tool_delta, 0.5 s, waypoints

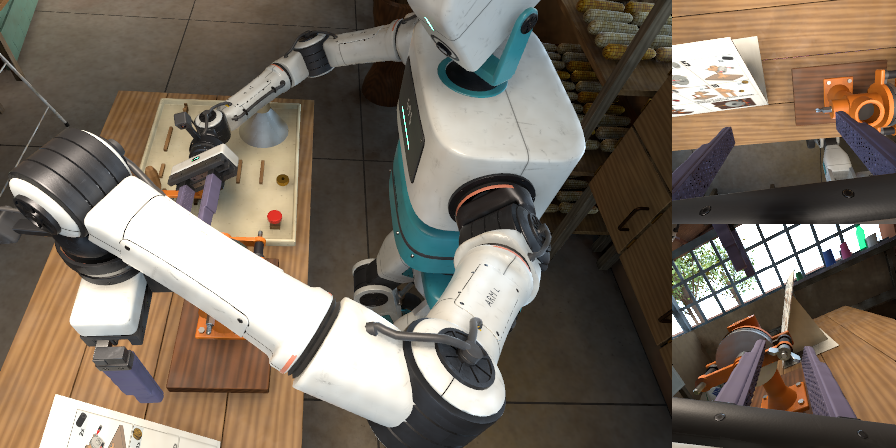R -207 676 474, 1 0 -100, -84 54 -1, 47. L -169 524 224, 0 100 0, -6 0 100, 128. Base. Camera 835, 5 80 60, 100 -6 0

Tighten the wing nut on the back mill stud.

R500500499500500501454 L500500500499500500500
